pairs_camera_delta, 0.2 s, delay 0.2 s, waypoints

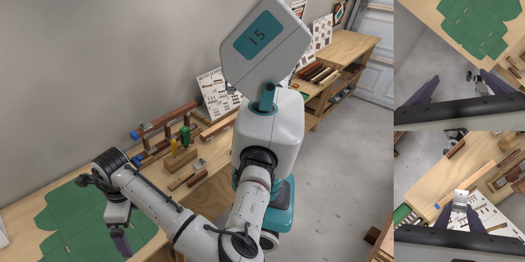R 206 -260 1462, 1 76 65, -100 -5 7, 42. L -180 270 671, 0 77 64, -2 -64 77, 128. Base. Camera 1020, -1 -77 -64

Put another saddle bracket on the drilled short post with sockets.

R: position x=-130 y=+23 z=-72 rotation rx=-0.5 ry=-35.3 rz=-29.3 grip=-10 | L: position x=+0 y=+0 z=-1 | base forward=+0 left=+0 turn_left=+0.0
